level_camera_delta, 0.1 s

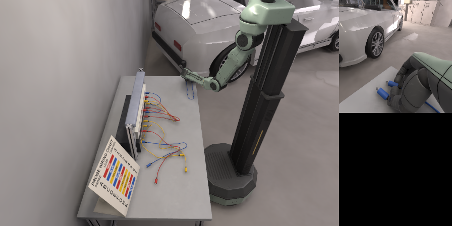R 175 1159 1682, -21 85 49, 92 0 40, 2, tips 23 39 128, 25 68 130, 8 52 89, -14 48 80. Base. Camera 1977, -1 68 73, 100 1 0

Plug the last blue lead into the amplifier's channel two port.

R500501500500500500498t502518492i504483491m500500496r500500497 B500500500
